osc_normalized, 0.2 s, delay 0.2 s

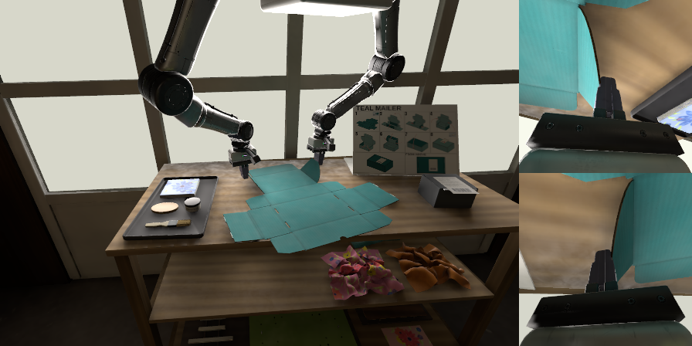R 155 -170 58, 1 4 -100, 18 98 4, 0. L 214 150 57, -1 -5 -100, 18 98 -5, 0. Base. Camera -580 548 480, 78 -46 -43, -51 -86 -2

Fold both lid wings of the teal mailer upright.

[0.025, 0.140, 0.001, 0.035, -0.001, 0.000, 1.00, -0.027, -0.144, 0.002, -0.031, 0.006, 0.003, 1.00, 0.000, 0.000, 0.000]
